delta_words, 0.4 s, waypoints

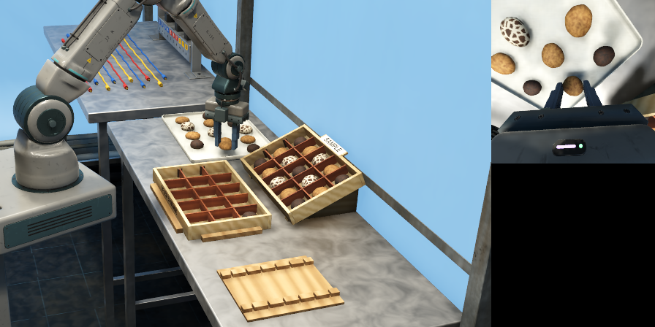R -19 812 1937, 1 100 0, 91 -1 -41, 39. Base. Camera 1706, 2 41 91, 100 -4 0

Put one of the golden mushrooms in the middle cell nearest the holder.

R right 1 up 39 near 44 close 2 B500500500
